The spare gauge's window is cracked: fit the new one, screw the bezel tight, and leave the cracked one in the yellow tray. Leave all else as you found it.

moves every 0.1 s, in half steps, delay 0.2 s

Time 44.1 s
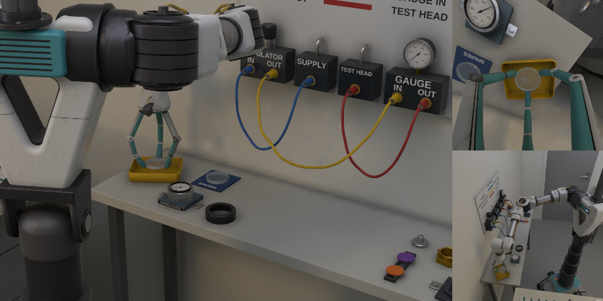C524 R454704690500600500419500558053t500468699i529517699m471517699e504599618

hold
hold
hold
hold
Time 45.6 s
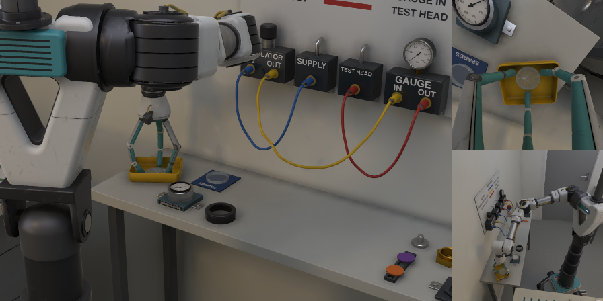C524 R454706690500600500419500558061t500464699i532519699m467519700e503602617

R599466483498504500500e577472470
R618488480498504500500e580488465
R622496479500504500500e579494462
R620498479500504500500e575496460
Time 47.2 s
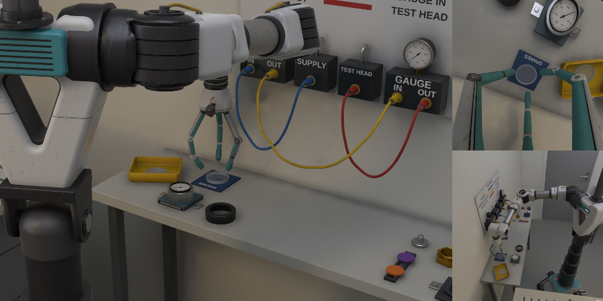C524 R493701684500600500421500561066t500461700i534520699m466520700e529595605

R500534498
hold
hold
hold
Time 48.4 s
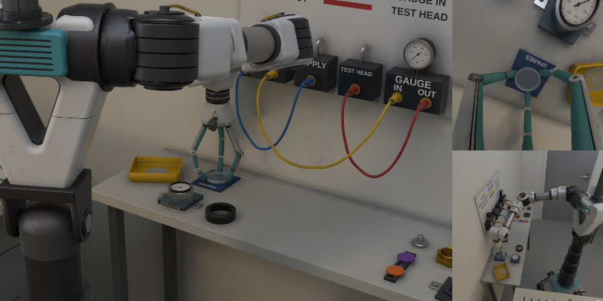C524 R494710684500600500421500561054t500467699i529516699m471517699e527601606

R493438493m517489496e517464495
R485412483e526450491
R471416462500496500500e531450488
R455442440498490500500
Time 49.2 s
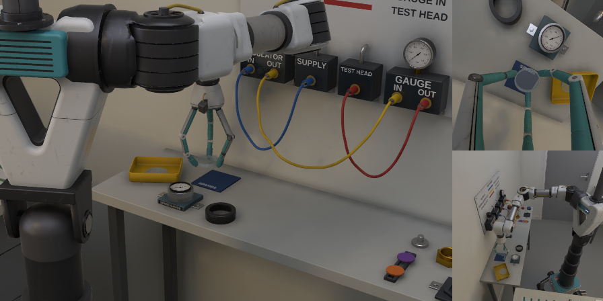C524 R486695675500600500417500556053t500467699i528516699m471518699e534591603

R445500426500456500500e512496490
R445500428498458500500e510496492
R451506438498468502500t500512498m517486495e502500498
R464518454
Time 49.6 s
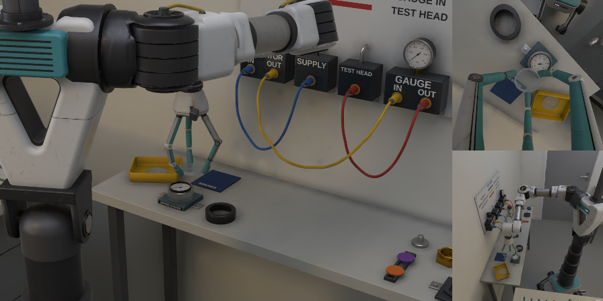C524 R477695662500600501406500534053t500467699i527516699m471518699e537591600

R479522471
R491516486500498500500
Ri486493497
hold
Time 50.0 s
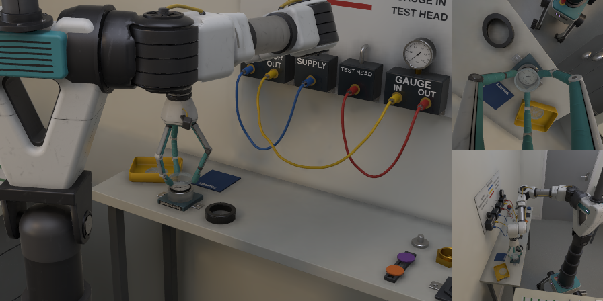C524 R472698655500600500403500523053t500467699i527516699m470517699e537592600

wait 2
R496500497
R497502495
R497504495
R497506495
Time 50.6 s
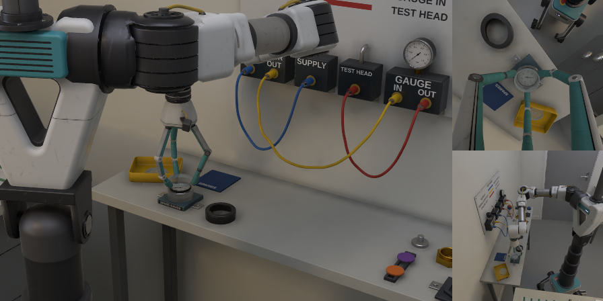C524 R472699655500600500403500523053t500467699i527516699m470517699e537592600

R498508498
R496510497
R498510500
R496510497
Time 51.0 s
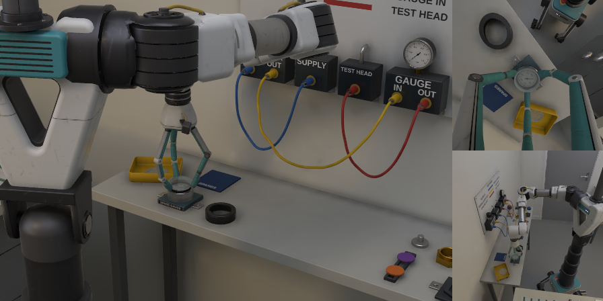C524 R472700655500600500403500523053t500467699i527516699m470517699e537593600

R498508498i488493497m517486495
R498506498
hold
hold
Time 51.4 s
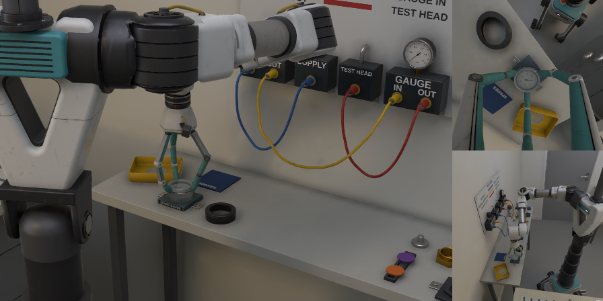C524 R471702655500600500403500523053t500467699i527516699m470516699e537594600

hold
Rt500506499i494497499m508493498
Rt500501500i499500500m500500501
R498500498t500499500i501500500m499500500
Rt500498500i501501500m499500500
Rt500498500i502501500m499500500
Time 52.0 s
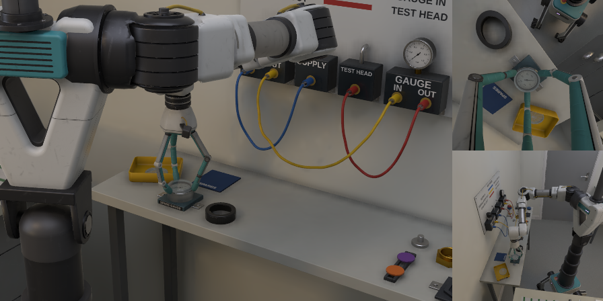C524 R471702655500600500403500523055t500466699i527516699m469517699e537594600

R498496498500498500500t500498500i502501500m498501500
R499474496t500492500i508505500m493505500
R505454493500496500500t500489500i511506500m489508499
R522450480500484500500m493505500
R539464465500468500500
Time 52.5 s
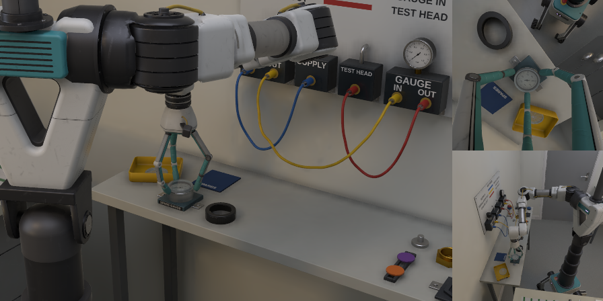C524 R472701654500600500402500522069t500458699i534520699m463521699e537594600

R556480452500456500500e552476451
R563490447500452500500m501499500
R564496445500450500500
R564498445500450498500
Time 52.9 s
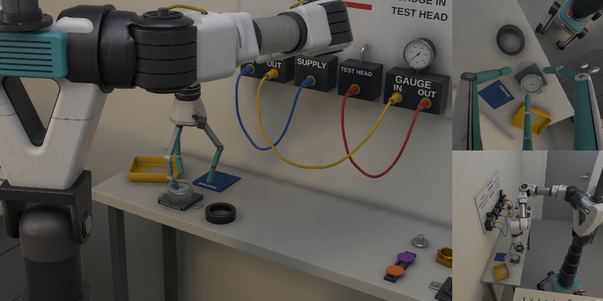C524 R479695649500600500400500504082t500453699i540523699m458524699e543590595

R563498447500450498500
R561502449498454498500
R549514459498464500500
R532528470498478500500
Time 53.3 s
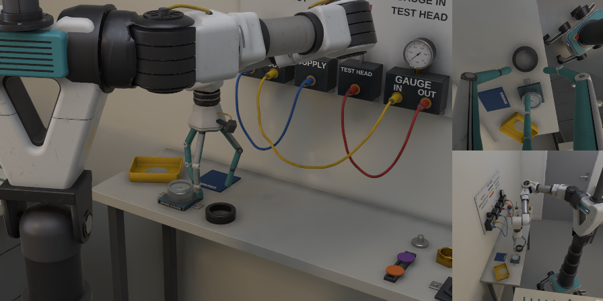C524 R490695640500600501403500476082t500453699i540523699m459524699e552588584

R516526483
R505516493500496500500
hold
hold
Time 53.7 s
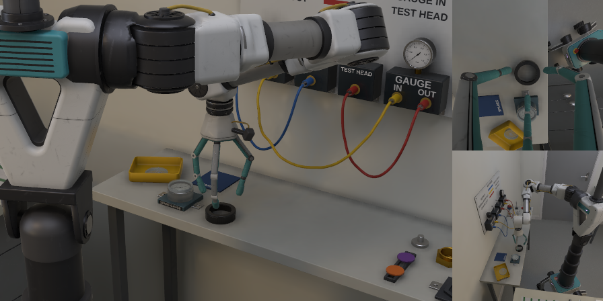C524 R496699636500600500407500463082t500453699i540523699m459524699e556589578

hold
R498520498
R498542498
R498556498e492522509
R500552498
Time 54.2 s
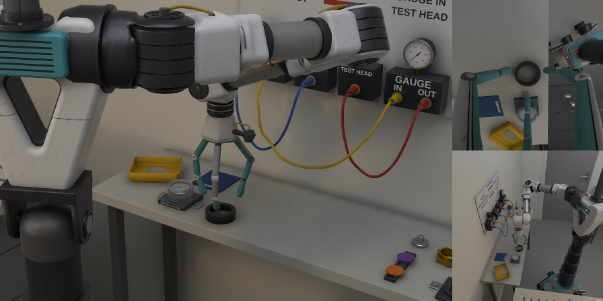C524 R496700636500600500407500463082t500453699i540523699m459524699e556589578

R498534498
hold
hold
hold
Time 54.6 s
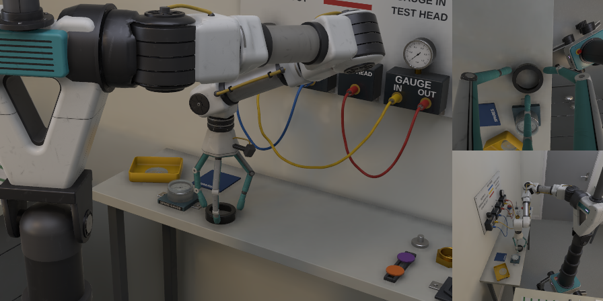C524 R496709635500600500407500463082t500453699i540523699m459524699e555593580

hold
Rt500506500i495497500m505497500
Rt500511500i491495500m510495500
Rt500505500i493496500m507496500
Rt500518497i477487495m523487495
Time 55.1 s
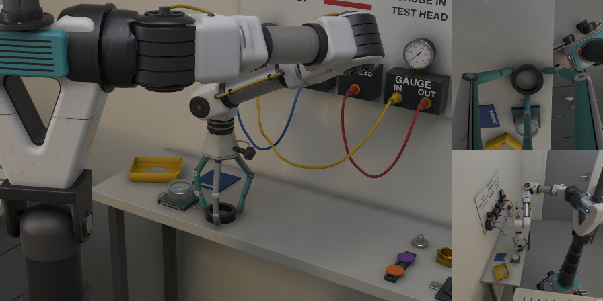C524 R496710635500600500407500463075t500456699i538522699m462522699e555593580

Rt500532491i460476486m540477486
Rt500542486i449471478m551471478
R498486500t500539488
R498464500i449470478
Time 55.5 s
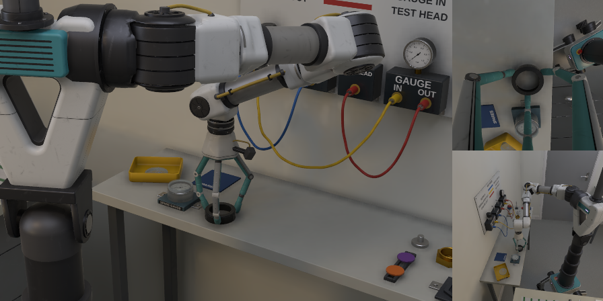C524 R496710635500600500407500463064t500463698i533520699m466520699e555593580

R496440499500494498500t500536490i450469479m550470479
R494422499500482498500i451470479m549470479
R484422509500470500500
R465438524500460500500t500535490i451471480m548471480
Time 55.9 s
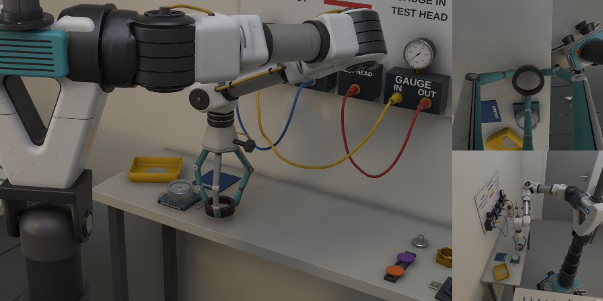C524 R496704635500600500408500461063t500464698i533520699m466520699e556591579

R447460541500456500500e468474549
R433480550498456500500
R428490555500456500500
R427494553500456500500
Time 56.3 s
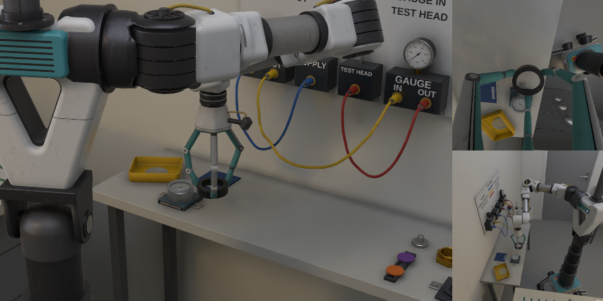C524 R491694640500600500419500442063t500464698i533520699m466520699e554586582

R429496553500456500500
R430498554500458500500
R438506547500468500500
R455516534502480500500
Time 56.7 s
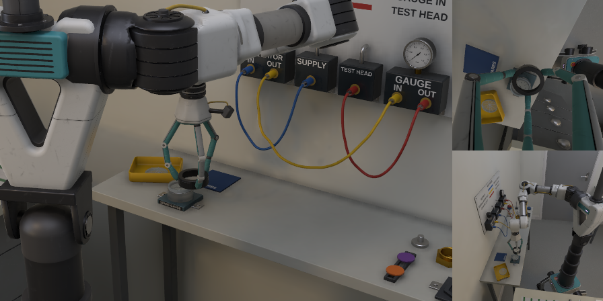C524 R479694649500600500436500423063t500464698i533520699m466520699e545585593

R472518517
R489514506
hold
hold
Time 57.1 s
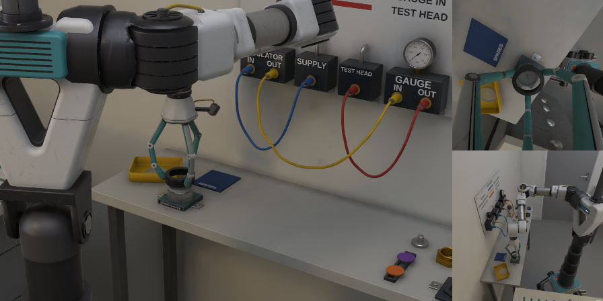C524 R472696655500600500445500416063t500464698i533520699m466520699e537587601

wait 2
R498500500t500534491i451472480m549472480
R500502500
R500506500
R500508500
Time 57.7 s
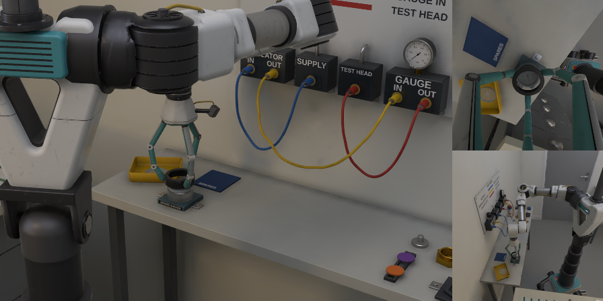C524 R472697655500600500445500416063t500464698i533520699m466520699e537588601

R498510498
R498512498
R498512498
R498512498
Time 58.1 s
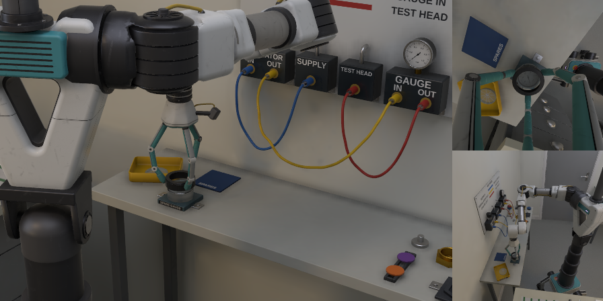C524 R472699656500600500445500416063t500464698i533520699m466520699e536589601

R498510498
R496510497
R496508499
R498508500
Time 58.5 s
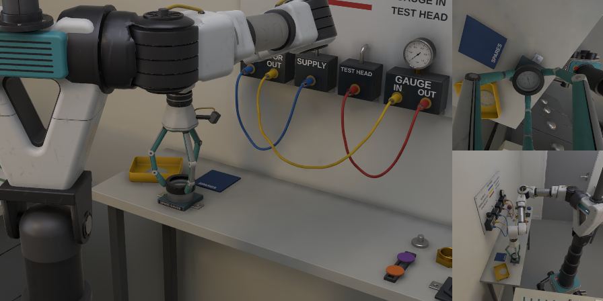C524 R472701655500600500445500416063t500464698i533520699m466520699e536590601

R498504500e498498502
hold
Rt500533491i451473480m549473480
hold
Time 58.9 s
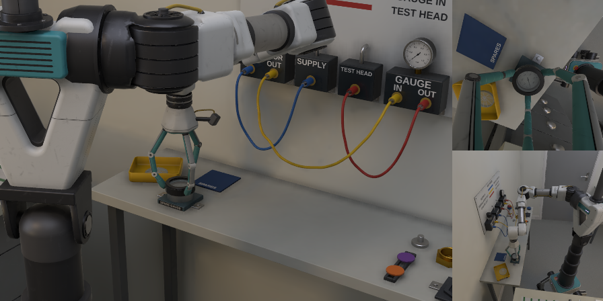C524 R472702656499600500445500416063t500464698i533520699m466520699e536591601

hold
R498502498500516498500
R498504498500536498500
R498504498500570498500
R499504496502600498500t500534491i450472479e508518491
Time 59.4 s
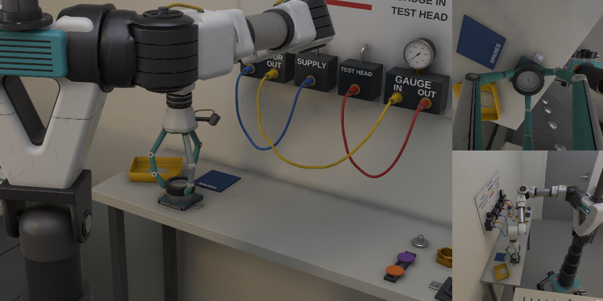C524 R472702656500600500442499418063t500464698i533520699m467520699e535590602

R499504496502622498500
R499504496502632498500e508516491
R499504496500634500500
R497504495500634500500
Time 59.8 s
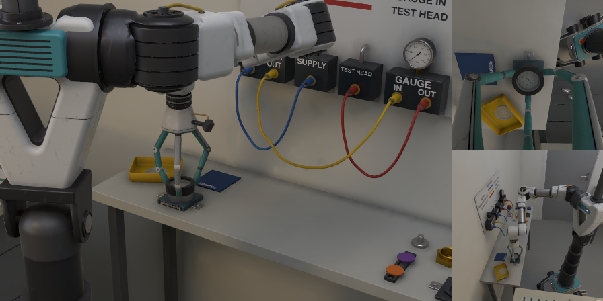C524 R472702655500600500408500461063t500464698i534520699m467521699e536592601

R497504495500634500500i449474479e503520494
R497504495500634498500
R497504495500636498500t500535490m549472479
R494504497500636500500
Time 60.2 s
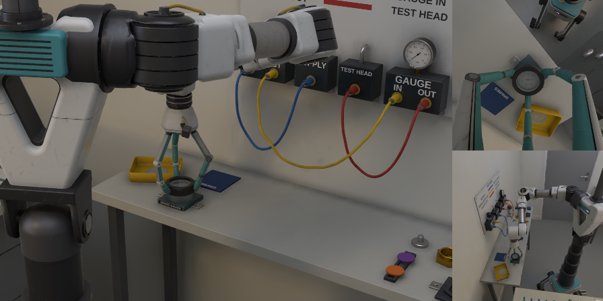C524 R472702655500600500407499536063t500463698i533520699m467520699e537595600

R494504497500636500500e503522493
R494502497500634500500t500536490i449473478m551473479
R494502497500634500500
R494502499498634500500e501520494
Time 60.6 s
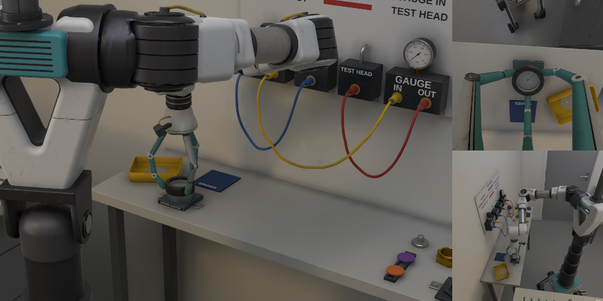C524 R472702655500600501458499591063t500463698i533520698m466520699e537599598

R494502499498634500500
R496502499498634500500
R496500501500634500500e502522492
R496500501500634500500
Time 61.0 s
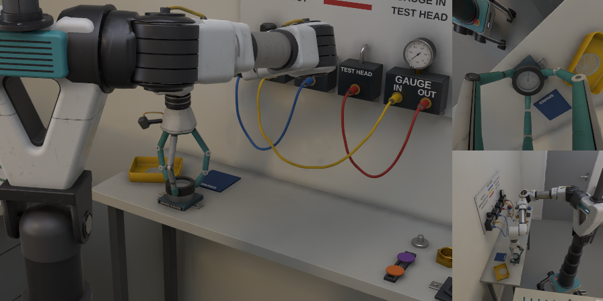C524 R471702655500600500533500594063t500464698i533520698m466520699e537602598

R496500501500634500500
R496500501500634500500e502524490
R498500502500634500500
R498498502500628500500t500534491i450472479m551474480e504516491
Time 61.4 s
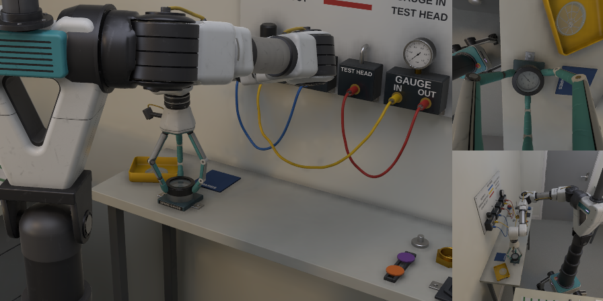C524 R471702655500600500589500545063t500464698i532521698m466520699e537605597

R498498500502592500500
R498498500502552500500
hold
hold
